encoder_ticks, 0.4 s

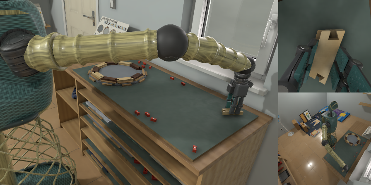R joints 107 43 44 57 -59 -70 30, 919 -560 47, 0 0 -100, -45 -89 0, 33. Torso joints 612. Base. Camera -25 -1106 625, 50 73 -46, 84 -54 5
3262,2532,2546,2693,1377,1257,2391,33,612,0,0,2048

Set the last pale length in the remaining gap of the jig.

3306,2538,2564,2764,1346,1232,2350,0,613,0,0,2048
